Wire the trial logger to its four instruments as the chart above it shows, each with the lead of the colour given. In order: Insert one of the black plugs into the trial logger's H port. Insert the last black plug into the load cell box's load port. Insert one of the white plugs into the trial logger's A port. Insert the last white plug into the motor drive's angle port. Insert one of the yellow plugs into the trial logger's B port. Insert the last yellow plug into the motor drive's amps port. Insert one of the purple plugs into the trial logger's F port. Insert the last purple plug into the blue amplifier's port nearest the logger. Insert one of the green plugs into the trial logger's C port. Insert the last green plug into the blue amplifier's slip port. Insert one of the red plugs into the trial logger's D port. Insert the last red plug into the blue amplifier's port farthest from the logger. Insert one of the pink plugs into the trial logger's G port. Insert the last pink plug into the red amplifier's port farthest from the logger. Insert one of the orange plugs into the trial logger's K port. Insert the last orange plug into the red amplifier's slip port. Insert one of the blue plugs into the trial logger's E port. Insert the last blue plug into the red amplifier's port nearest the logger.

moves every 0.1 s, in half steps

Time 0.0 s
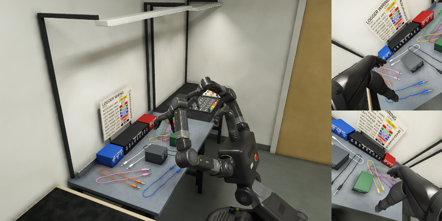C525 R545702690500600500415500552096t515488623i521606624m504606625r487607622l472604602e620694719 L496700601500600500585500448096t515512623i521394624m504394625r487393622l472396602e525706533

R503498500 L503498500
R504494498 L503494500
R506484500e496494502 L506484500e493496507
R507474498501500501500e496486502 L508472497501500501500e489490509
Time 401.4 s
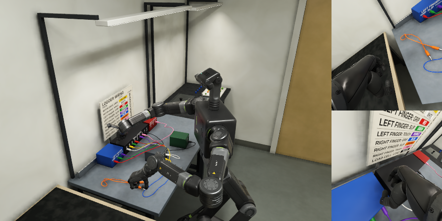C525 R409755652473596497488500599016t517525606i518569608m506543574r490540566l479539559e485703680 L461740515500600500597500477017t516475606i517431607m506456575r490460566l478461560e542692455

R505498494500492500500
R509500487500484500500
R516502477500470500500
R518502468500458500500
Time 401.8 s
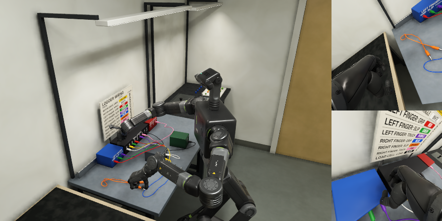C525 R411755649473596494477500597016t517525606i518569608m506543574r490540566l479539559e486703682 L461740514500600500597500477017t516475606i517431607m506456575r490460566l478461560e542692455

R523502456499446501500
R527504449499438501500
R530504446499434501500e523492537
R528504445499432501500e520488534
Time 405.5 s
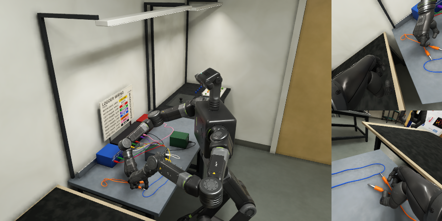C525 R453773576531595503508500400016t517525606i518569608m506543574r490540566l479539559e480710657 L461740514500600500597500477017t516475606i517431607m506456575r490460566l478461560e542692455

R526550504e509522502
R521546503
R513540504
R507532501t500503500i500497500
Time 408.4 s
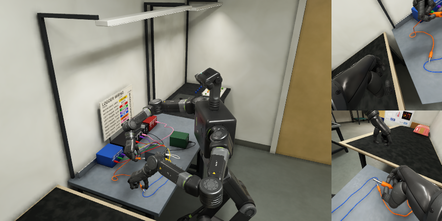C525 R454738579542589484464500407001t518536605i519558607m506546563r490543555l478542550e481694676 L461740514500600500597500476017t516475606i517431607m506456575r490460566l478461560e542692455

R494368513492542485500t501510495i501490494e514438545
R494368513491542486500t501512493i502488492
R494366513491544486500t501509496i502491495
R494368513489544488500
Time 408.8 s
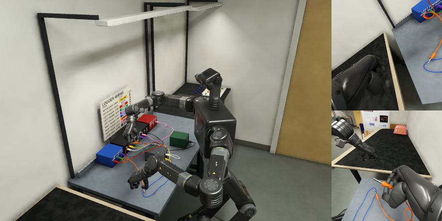C525 R452711580543584466438500422001t518536605i518558607m506546563r490543555l478542550e484681685 L461740514500600500597500477017t516475606i517431607m506456575r490460566l478461560e542692455

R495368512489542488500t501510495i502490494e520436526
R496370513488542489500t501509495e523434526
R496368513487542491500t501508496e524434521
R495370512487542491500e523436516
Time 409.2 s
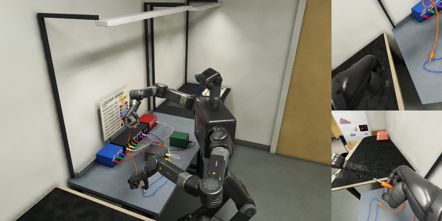C525 R451685582536577447417499444001t518536605i518558607m506546563r490543555l478542550e488668690 L461740514500600500597500477017t516475606i517431607m506456575r490460566l478461560e542692455

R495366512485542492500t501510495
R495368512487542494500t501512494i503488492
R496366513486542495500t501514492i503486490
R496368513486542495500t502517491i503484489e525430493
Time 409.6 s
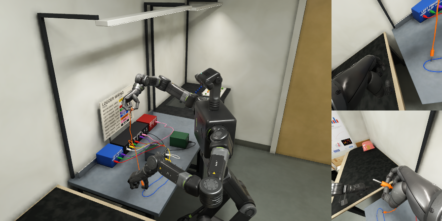C525 R449658584521570431404500470001t518536605i522558607m506546563r490543555l478542550e493655691 L461740515500600500597500477017t516475606i517431607m506456575r490460566l478461560e542692455

R498368511484544497500t503519488i501482487e526428489
R496370510486542498500t503520487i503480486e525430482
R496370510484540499500e523432475
R498376509487534499500t502519489i504481487e522434469
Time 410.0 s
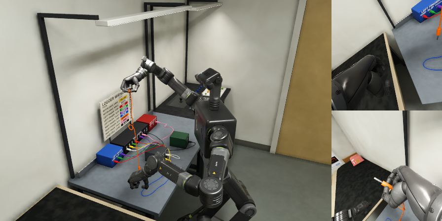C525 R447631585500562421400500500001t518536605i519558607m506546563r490543555l478542550e498641687 L461740515500600500597500476017t516475606i517431607m506456575r490460566l478461560e542692455

R499386507490526502500t502514492i503485490m500500499e518440465
R500394506493518502500t501510495i502489493m500500498r500501499l500500499e515448462
R500402503t501508496i502491494m500500499e512454457
R501408501l501500500
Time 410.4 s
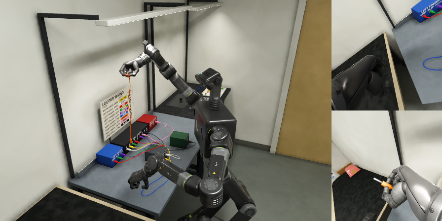C525 R446609586489557419401500513001t518536605i519559607m506546561r490544555l478542550e501630680 L461740514500600500597500477017t516475606i517431607m506456575r490460566l478461560e542692455

R501410501m500500501r500500501
R503412503
R503420503
R503432503
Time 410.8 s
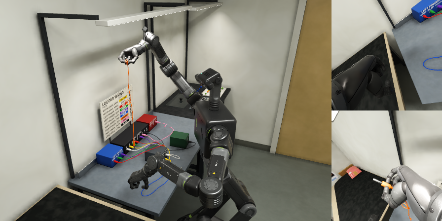C525 R446592586489558419401500513001t518536605i520559607m506546562r490544556l478542550e503622669 L461740514500600500597500477017t516475606i517431607m506456575r490460566l478461560e542692455

R503450503
R503466503
hold
R502492504
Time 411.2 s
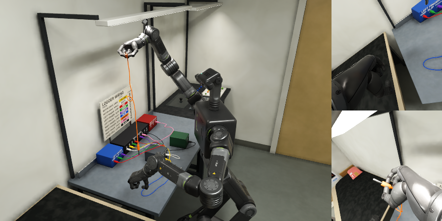C525 R446584586489558419401500513001t518536605i520559607m506546562r490544556l478542550e504619663 L461740514500600500597500477017t516475606i517431607m506456575r490460566l478461560e542692455

hold
hold
hold
hold
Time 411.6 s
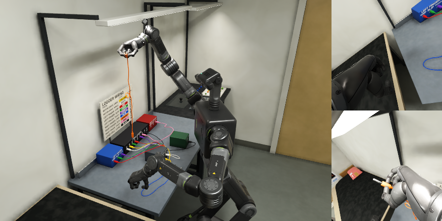C525 R446584586489557419401500513001t518536605i520559607m506546562r490544556l478542550e504619663 L461740514500600500597500476017t516475606i517431607m506456575r490460566l478461560e542692455

hold
hold
hold
hold
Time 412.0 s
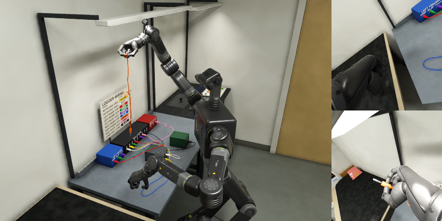C525 R446584586489557419401500513001t518536605i520559607m506546562r490544556l478542550e504619663 L461740514500600500597500477017t516475606i517431607m506456575r490460566l478461560e542692455

hold
hold
hold
hold
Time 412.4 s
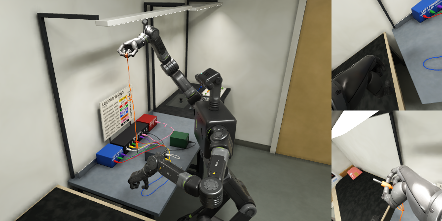C525 R446584586489557419401500513001t518536605i520559607m506546562r490544556l478542550e504619663 L461740514500600500597500477017t516475606i517431607m506456575r490460566l478461560e542692455

hold
hold
Rt502508497i500490494l500500501
hold
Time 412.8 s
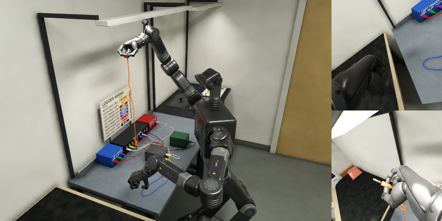C525 R446584586489557419401500513001t518536605i520559607m506546562r490544556l478542550e504619663 L461740514500600500597500477017t516475606i517431607m506456575r490460566l478461560e542692455

hold
hold
hold
hold
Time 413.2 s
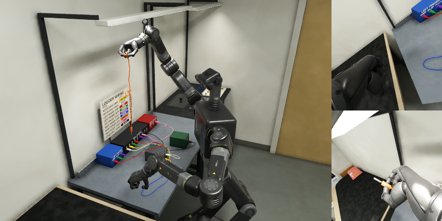C525 R446584586489557419401500513002t519535606i519558607m506546562r490544556l478542551e504619663 L461740514500600500597500477017t516475606i517431607m506456575r490460566l478461560e542692455

hold
hold
hold
hold
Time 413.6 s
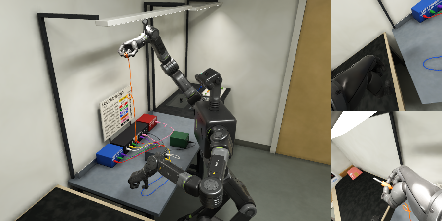C525 R446584586489557419401500513002t519535606i519558607m506546562r490544556l478542551e504619663 L461740514500600500597500477017t516475606i517431607m506456575r490460566l478461560e542692455

hold
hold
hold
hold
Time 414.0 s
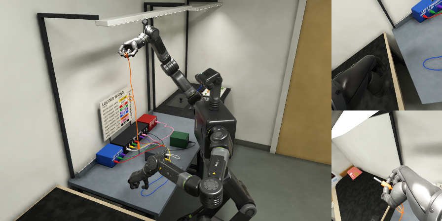C525 R446584586489557419401500513002t519535606i519558607m506546562r490544556l478542551e504619663 L461740514500600500597500477017t516475606i517431607m506456575r490460566l478461560e542692455

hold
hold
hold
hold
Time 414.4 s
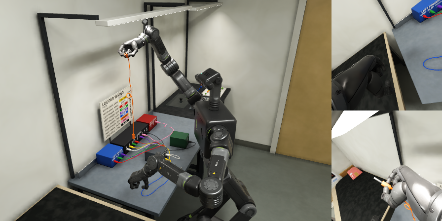C525 R446584586489557419401500513002t519535606i519558607m506546562r490544556l478542551e504619663 L461740514500600500597500477017t516475606i517431607m506456575r490460566l478461560e542692455

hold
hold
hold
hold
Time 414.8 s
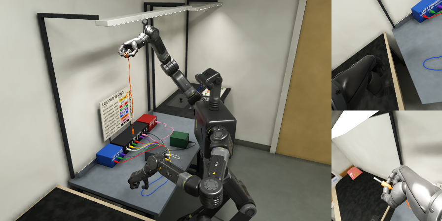C525 R446584586489557419401500513002t519535606i519558607m506546562r490544556l478542551e504619663 L461740514500600500597500477017t516475606i517431607m506456575r490460566l478461560e542692455

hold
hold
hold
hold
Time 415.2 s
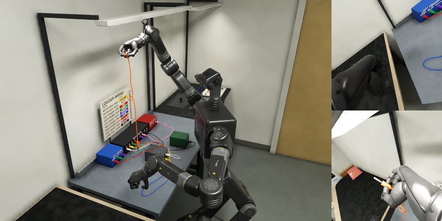C525 R446584586489557419401500513002t519535606i519558607m506546562r490544556l478542551e504619663 L461740514500600500597500477017t516475606i517431607m506456575r490460566l478461560e542692455

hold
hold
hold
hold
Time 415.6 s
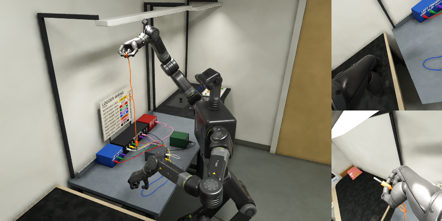C525 R446584586489557419401500513002t519535606i519558607m506546562r490544556l478542551e504619663 L461740514500600500597500477017t516475606i517431607m506456575r490460566l478461560e542692455

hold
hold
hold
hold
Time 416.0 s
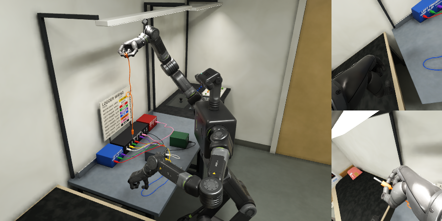C525 R446584586489557419401500513002t519535606i519558607m506546562r490544556l478542551e504619663 L461740514500600500597500477017t516475606i517431607m506456575r490460566l478461560e542692455

Rt500509496
hold
hold
hold
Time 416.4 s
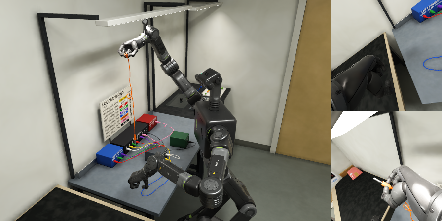C525 R446584586489557419401500513002t518535606i519558607m506546562r490544556l478542551e504619663 L461740514500600500597500477017t516475606i517431607m506456575r490460566l478461560e542692455

hold
hold
hold
hold
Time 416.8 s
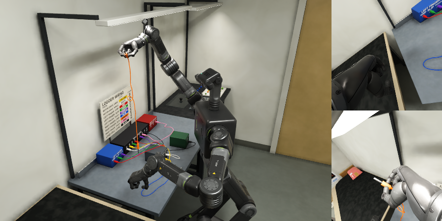C525 R446584586489557419401500513002t518535606i519558607m506546562r490544556l478542551e504619663 L461740514500600500597500477017t516475606i517431607m506456575r490460566l478461560e542692455

hold
hold
hold
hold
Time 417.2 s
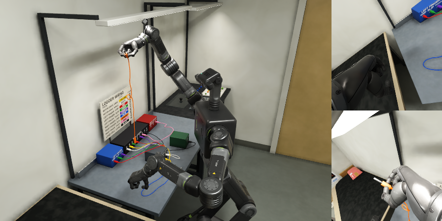C525 R446584586489557419401500513002t518535606i519558607m506546562r490544556l478542551e504619663 L461740514500600500597500477017t516475606i517431607m506456575r490460566l478461560e542692455

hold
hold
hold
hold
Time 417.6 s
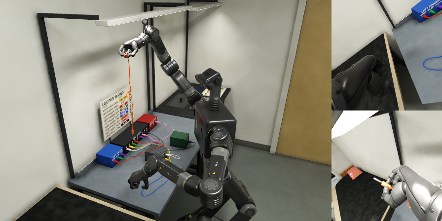C525 R446584586489557419401500513002t518535606i519558607m506546562r490544556l478542551e504619663 L461740514500600500597500477017t516475606i517431607m506456575r490460566l478461560e542692455

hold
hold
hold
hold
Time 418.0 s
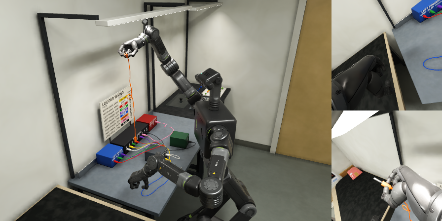C525 R446584586489557419401500513002t518535606i519558607m506546562r490544556l478542551e504619663 L461740514500600500597500477017t516475606i517431607m506456575r490460566l478461560e542692455

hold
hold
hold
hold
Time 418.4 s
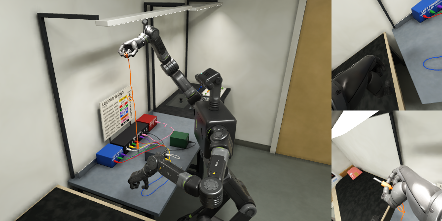C525 R446584586489557419401500513002t518535606i519558607m506546562r490544556l478542551e504619663 L461740514500600500597500477017t516475606i517431607m506456575r490460566l478461560e542692455

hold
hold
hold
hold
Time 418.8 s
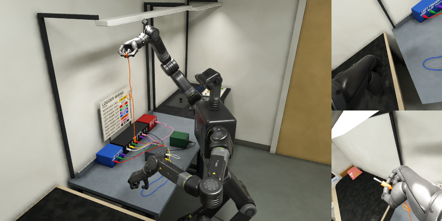C525 R446584586489557419401500513002t518535606i519558607m506546562r490544556l478542551e504619663 L461740514500600500597500477017t516475606i517431607m506456575r490460566l478461560e542692455

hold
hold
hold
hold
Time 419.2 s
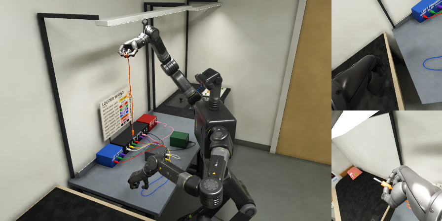C525 R446584586489557419401500513002t518535606i519558607m506546562r490544556l478542551e504619663 L461740514500600500597500477017t516475606i517431607m506456575r490460566l478461560e542692455

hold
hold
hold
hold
